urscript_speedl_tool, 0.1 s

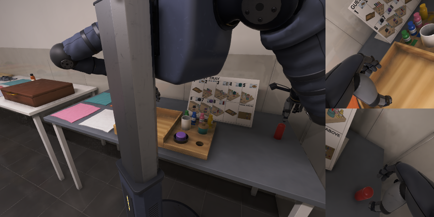R 631 397 706, 0 100 0, 63 0 77, 60, tips 15 9 125, 24 84 126, 7 84 126, -10 40 66, -21 39 60. L -72 371 873, 0 100 1, -76 0 -65, 72, tips 15 -3 124, 21 -90 125, 4 -90 125, -13 -91 122, -27 -92 108. Base. Camera 534, -1 43 90, 100 2 0

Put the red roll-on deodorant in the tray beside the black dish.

speedl(in_tool([-0.003, -0.003, 0.140, 0.00, 0.00, 0.00]), a=5) # right
rq_move(96) # right
set_thumb([0.000, 0.000, 0.000]) # right
set_index([0.000, 0.000, 0.000]) # right
set_middle([0.000, 0.000, 0.000]) # right
set_ring([0.000, 0.000, 0.000]) # right
set_little([0.000, 0.000, 0.000]) # right
speedl(in_tool([0.000, 0.000, 0.000, 0.00, 0.00, 0.00]), a=5) # left
rq_move(63) # left
set_thumb([0.000, 0.000, 0.000]) # left
set_index([0.000, 0.000, 0.000]) # left
set_middle([0.000, 0.000, 0.000]) # left
set_ring([0.000, 0.000, 0.000]) # left
set_little([0.000, 0.000, 0.000]) # left
set_base([0.000, 0.000, 0.00])
